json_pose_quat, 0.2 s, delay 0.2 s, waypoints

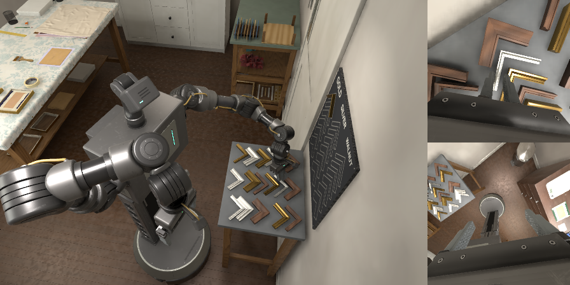R 392 -233 1476, 0 0 -100, 0 -100 0, 110. L 543 406 903, 24 -10 -97, -39 -92 0, 20. Base. Camera 622 -438 2198, -31 53 -79, 87 49 -1
{"right": {"position": [0.392, -0.233, 1.476], "rotation": [0.000, 1.000, 0.000, 0.000], "gripper": 0.110}, "left": {"position": [0.543, 0.406, 0.903], "rotation": [0.026, 0.971, -0.199, 0.126], "gripper": 0.020}, "base": [0.000, 0.000, 0.000]}

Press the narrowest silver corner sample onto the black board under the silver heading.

{"right": {"position": [0.394, -0.233, 1.476]}, "left": {"position": [0.544, 0.407, 0.882], "rotation": [0.026, 0.971, -0.200, 0.131]}}
